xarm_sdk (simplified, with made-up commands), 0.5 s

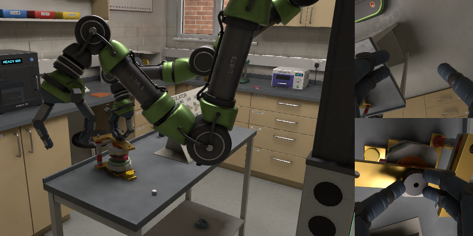R 636 30 162, 20 -1 -98, 98 -6 20, 20, tips 0 -18 144, 12 19 146, -12 18 145. L 387 459 333, 0 0 -100, 40 91 0, 60, tips 0 39 145, 12 -38 146, -12 -38 147. Base. Camera -182 883 590, 52 -80 -29, -83 -55 2
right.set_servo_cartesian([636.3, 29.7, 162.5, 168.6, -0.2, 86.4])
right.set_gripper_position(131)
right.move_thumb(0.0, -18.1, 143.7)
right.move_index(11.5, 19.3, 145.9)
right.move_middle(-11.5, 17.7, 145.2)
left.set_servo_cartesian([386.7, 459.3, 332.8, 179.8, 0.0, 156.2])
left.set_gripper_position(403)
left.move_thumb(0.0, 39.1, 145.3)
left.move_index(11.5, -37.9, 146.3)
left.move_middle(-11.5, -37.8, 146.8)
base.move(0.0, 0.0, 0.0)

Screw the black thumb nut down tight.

right.set_servo_cartesian([635.8, 32.1, 154.4, 169.7, -0.2, 16.4])
right.set_gripper_position(31)
right.move_thumb(0.0, 9.2, 130.2)
right.move_index(11.5, -5.8, 136.2)
right.move_middle(-11.5, -4.1, 136.5)
left.set_servo_cartesian([387.6, 459.3, 332.7, 179.8, -0.1, 156.2])
left.set_gripper_position(407)
left.move_thumb(0.0, 39.4, 145.3)
left.move_index(11.5, -38.2, 146.3)
left.move_middle(-11.5, -37.3, 146.8)
base.move(0.1, -0.2, 0.0)
